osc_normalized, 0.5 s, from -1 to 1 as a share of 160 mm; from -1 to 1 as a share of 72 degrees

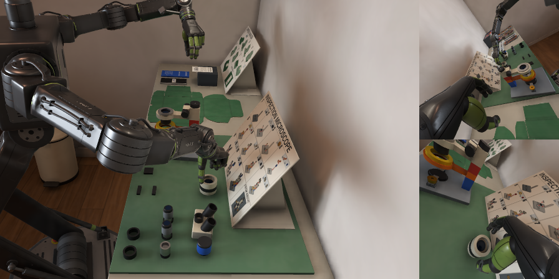R 502 -212 93, -1 0 -100, 72 70 -1, 71, tips 15 4 124, 24 89 126, 6 90 125, -10 40 66, -21 39 59. L 569 291 313, 2 -18 -98, -9 98 -18, 51, tips 15 -14 124, 24 -80 125, 6 -80 125, -10 -41 66, -21 -39 59. Base. Camera 205 -1029 778, 28 79 -54, 95 -30 6

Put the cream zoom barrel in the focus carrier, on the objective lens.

[0.021, 0.007, -0.224, 0.000, -0.004, 0.001, -0.48, 0.000, 0.000, 0.000, 0.000, 0.000, 0.000, 0.000, 0.000, 0.000, 0.000, 0.000, 0.000, 0.000, 0.000, 0.000, 0.000, 0.000, 0.000, 0.000, 0.000, 0.000, -0.06, 0.000, 0.000, 0.000, 0.000, 0.000, 0.000, 0.000, 0.000, 0.000, 0.000, 0.000, 0.000, 0.000, 0.000, 0.000, 0.000, 0.000, 0.000]
